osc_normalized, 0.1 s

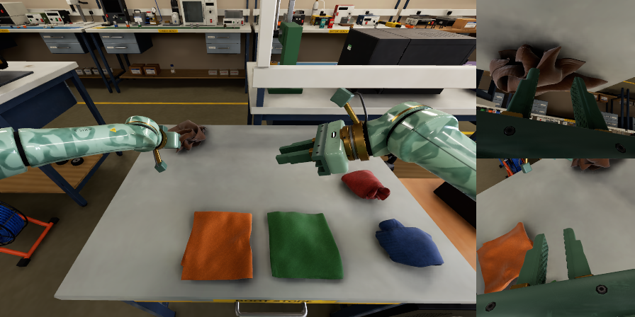R 498 -103 999, 34 77 -53, 91 -41 0, 20. L 715 242 857, 71 0 -71, 0 100 0, 38. Base. Head 0 43. Camera 197 0 1269, 73 0 -68, 0 -100 0

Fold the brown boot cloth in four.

[0.000, 0.000, 0.000, 0.000, 0.000, 0.000, 0.63, 0.021, -0.004, -0.027, 0.000, 0.000, 0.000, 0.31, 0.000, 0.000, 0.000, 0.000, 0.000]
